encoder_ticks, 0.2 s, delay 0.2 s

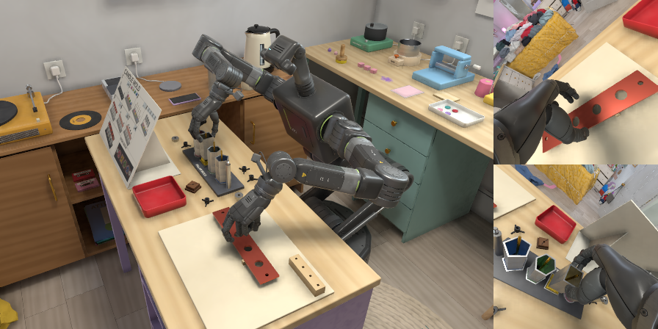R joints 147 25 -95 109 -93 86 -96, 523 -43 127, 0 0 -100, 100 0 0, 35, tips 16 22 124, 24 73 125, 7 73 125, -10 43 56, -22 42 51. L joints 128 71 -89 98 81 -72 27, 607 380 64, 0 0 -100, -100 2 0, 61, tips 15 -9 124, 24 -85 125, 6 -85 125, -10 -40 66, -21 -39 60. Torso joints 70. Base. Camera 1010 1127 878, -40 -72 -57, -88 48 0
3724,2335,969,3293,993,3022,954,35,16,22,124,24,73,125,7,73,125,-10,43,56,-22,42,51,3505,2855,1030,3160,2975,1234,2358,61,15,-9,124,24,-85,125,6,-85,125,-10,-40,66,-21,-39,60,70,0,0,2048

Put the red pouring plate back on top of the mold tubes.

3714,2339,965,3304,982,3014,958,20,17,42,119,23,62,123,6,62,122,-10,42,56,-22,42,51,3467,2870,1022,3181,2954,1274,2369,60,15,-11,124,24,-84,125,6,-83,125,-10,-40,65,-21,-39,60,70,0,0,2048
